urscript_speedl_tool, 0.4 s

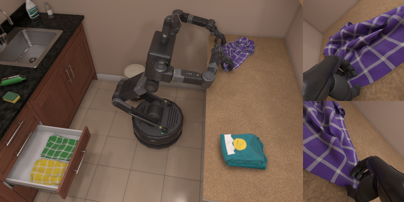R 572 1297 1457, 2 100 0, 100 -2 7, 23, tips 16 32 122, 21 68 124, 4 71 124, -13 69 121, -28 72 109. L 577 1297 1770, 2 100 0, -99 2 13, 23, tips 16 -32 122, 21 -67 124, 4 -72 124, -13 -69 122, -28 -72 110. Base. Camera 2130, -2 76 65, 100 3 0

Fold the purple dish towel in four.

speedl(in_tool([0.000, 0.000, 0.000, 0.00, 0.00, 0.00]), a=5) # right
rq_move(153) # right
set_thumb([-0.003, -0.022, 0.005]) # right
set_index([0.000, 0.010, 0.003]) # right
set_middle([0.000, 0.004, 0.002]) # right
set_ring([0.000, 0.002, 0.000]) # right
set_little([0.000, 0.002, 0.000]) # right
speedl(in_tool([0.001, 0.001, -0.001, 0.00, 0.00, 0.00]), a=5) # left
rq_move(153) # left
set_thumb([-0.001, 0.020, 0.005]) # left
set_index([0.000, -0.014, 0.005]) # left
set_middle([0.000, -0.003, 0.002]) # left
set_ring([0.000, -0.001, 0.000]) # left
set_little([0.000, 0.001, 0.000]) # left
set_base([0.000, 0.000, 0.000])
